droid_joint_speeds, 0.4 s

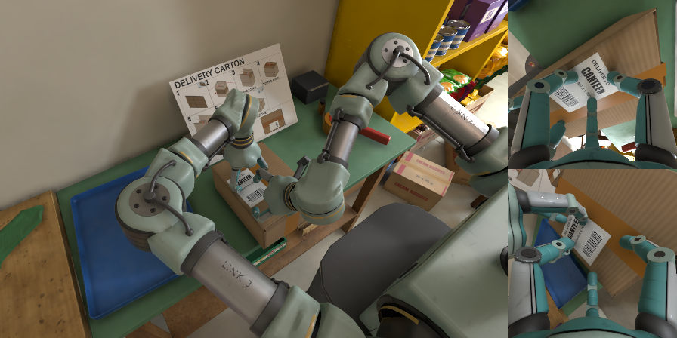R joints 114 -8 -106 118 -144 103 97, 429 100 152, 66 1 -75, -75 -1 -66, 77, tips 0 -42 146, 43 28 146, -39 23 146. L joints 102 25 -98 93 -113 105 34, 519 107 129, 0 0 -100, 100 1 0, 50, tips 0 33 146, 29 -16 146, -28 -17 146. Torso joints 271. Base. Camera 125 335 733, 52 -35 -78, -57 -82 -2

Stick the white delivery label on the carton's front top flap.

[0.12, 0.31, 0.38, 0.20, 0.43, 0.03, -0.24, 0.50, 0.000, 0.000, 0.000, -0.023, -0.023, 0.004, 0.010, -0.005, 0.000, 0.00, 0.00, 0.00, 0.00, 0.00, 0.00, 0.00, 0.63, 0.000, 0.000, 0.000, 0.000, 0.000, 0.000, 0.000, 0.000, 0.000, 0.000, 0.000, 0.000, 0.000]
